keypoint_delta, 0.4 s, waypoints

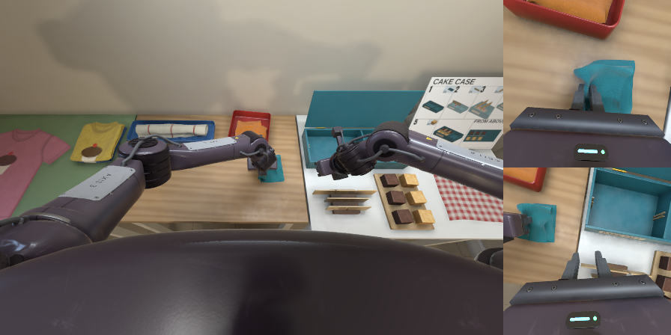R 251 596 314, 0 93 37, 97 -9 24, 30. L 40 740 394, 1 93 36, 100 -3 3, 10. Base. Head 0 62. Camera 756, 0 88 47, 100 0 0

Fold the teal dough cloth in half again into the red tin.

R500500500 L499492500489499501508498501 B500501500 E500500
